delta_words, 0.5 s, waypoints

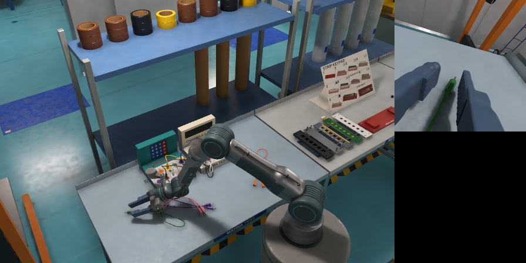R -347 1306 1081, -92 38 -12, -20 -17 97, 31. Base. Camera 1347, -2 63 78, 100 3 0

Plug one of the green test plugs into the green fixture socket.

R left 15 down 24 near 1 tipaway 0 close 8 B500500500
